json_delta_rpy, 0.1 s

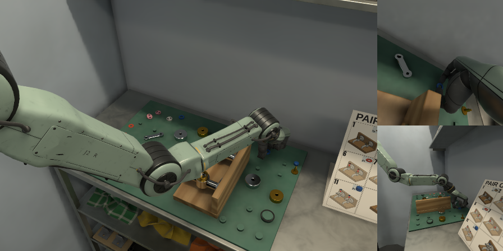R 762 -145 21, 0 0 -100, 100 0 0, 7, tips 23 36 129, 24 72 131, 8 52 78, -14 50 70. Base. Camera 7 -443 841, 56 49 -66, 64 -77 -3

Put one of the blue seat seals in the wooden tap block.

{"arm": {"grip": 0.00, "ring": {"ring_x": 0.0, "ring_y": 0.8, "ring_z": -1.5}}}
